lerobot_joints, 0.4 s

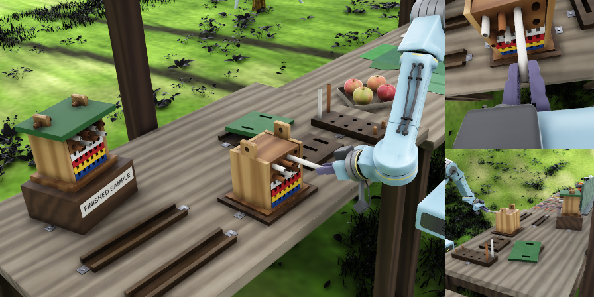R joints -60 34 28 113 -117 93 114, 307 457 136, 90 1 -43, 1 -100 1, 11. Torso joints 473. Base. Camera -295 1334 771, 64 -60 -47, -71 -70 -8
{"j1.pos": -59.9, "j2.pos": 34.2, "j3.pos": 28.1, "j4.pos": 113.4, "j5.pos": -116.6, "j6.pos": 93.2, "j7.pos": 113.7, "grip.pos": 15, "t1.pos": 473.2, "forward.pos": 0.0, "left.pos": 0.0, "turn_left.pos": 0.0}

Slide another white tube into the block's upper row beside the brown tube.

{"j1.pos": -57.1, "j2.pos": 34.5, "j3.pos": 27.2, "j4.pos": 112.4, "j5.pos": -117.7, "j6.pos": 90.1, "j7.pos": 113.4, "grip.pos": 11, "t1.pos": 473.2, "forward.pos": 0.0, "left.pos": 0.1, "turn_left.pos": 0.0}
